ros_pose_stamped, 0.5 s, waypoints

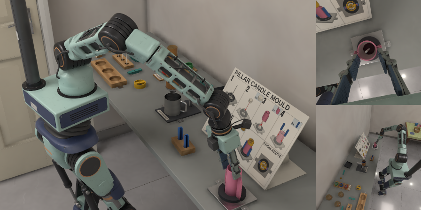R 242 -587 131, 25 -5 -97, -20 -98 0, 49. Base. Camera -647 -1303 1078, 54 66 -53, 77 -64 -2
pose: {position: {x: 0.2418, y: -0.5867, z: 0.1306}, orientation: {x: 0.987, y: -0.100, z: 0.129, w: 0.011}}
gripper: {position: 0.0486}
base: {forward: 0.0000, left: 0.0000, turn_left: 0.000}

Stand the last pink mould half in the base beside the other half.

pose: {position: {x: 0.2412, y: -0.5861, z: 0.1218}, orientation: {x: 0.987, y: -0.100, z: 0.129, w: 0.012}}
gripper: {position: 0.0427}
base: {forward: -0.0001, left: 0.0000, turn_left: 0.000}
